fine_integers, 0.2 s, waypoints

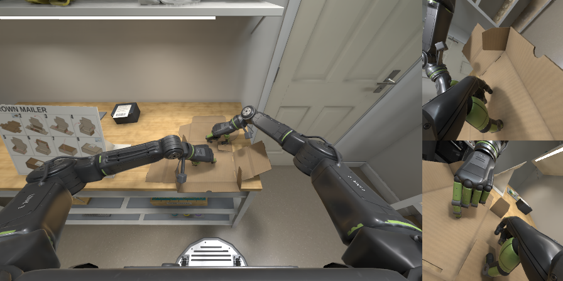R 567 -28 878, 0 20 -98, -2 98 20, 29, tips 16 16 107, 16 77 108, 6 44 74, -10 40 66, -22 39 59. L 450 30 876, 28 4 -96, -18 98 -1, 43, tips 10 -6 124, 14 -86 125, 6 -44 73, -10 -41 65, -21 -39 58. Base. Head 0 48. Camera 98 0 1424, 67 0 -74, 0 -100 0
56724,-2769,87823,-377,31245,3235,2876,1569,1643,10670,1599,7679,10780,610,4360,7423,-970,4046,6565,-2163,3941,5937,44990,2967,87630,-2668,28464,205,4324,1040,-643,12418,1380,-8563,12501,612,-4369,7253,-977,-4080,6475,-2145,-3914,5806,0,0,0,-16,8369

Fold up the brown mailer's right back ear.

57067,-5037,89719,-376,31382,1736,2848,1556,1579,10627,1575,7686,10781,612,4360,7431,-971,4046,6570,-2135,3862,5938,44986,3504,85736,-2678,28607,209,4714,1527,-373,12477,1495,-8880,12537,613,-4370,7265,-980,-4084,6493,-2059,-3938,5761,1,-7,1,-17,8364
